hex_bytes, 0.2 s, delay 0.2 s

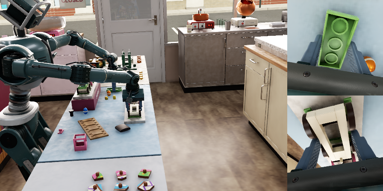R -82 616 1603, -1 93 37, -100 0 -3, 57. L -233 644 2076, -1 100 0, 1 0 -100, 46. Base. Camera 1508, -2 32 95, 100 5 0

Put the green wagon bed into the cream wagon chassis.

78F80C6EC7F28017E67B37BB8806B88007FD8E79C8800800800
